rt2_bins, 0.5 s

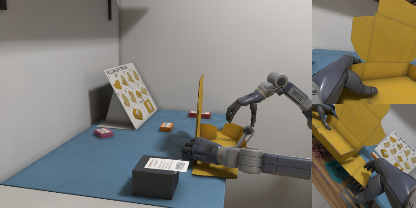R 494 -216 880, 20 6 -98, 94 27 21, 90, tips 15 -6 124, 21 99 125, 4 99 126, -13 100 122, -28 99 105. L 661 109 849, 32 -80 -51, -89 -6 -46, 49, tips 26 -1 125, 21 -68 126, 4 -61 121, -12 -85 122, -27 -87 109. Base. Camera 609 1221 1253, 18 -96 -21, -98 -18 1

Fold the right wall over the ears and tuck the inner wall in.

0 128 128 128 128 128 128 17 128 128 128 128 128 128 128 128 128 128 128 128 128 128 128 128 128 128 128 128 128 122 126 129 127 128 130 128 128 132 125 128 128 128 128 128 128 128 128 128
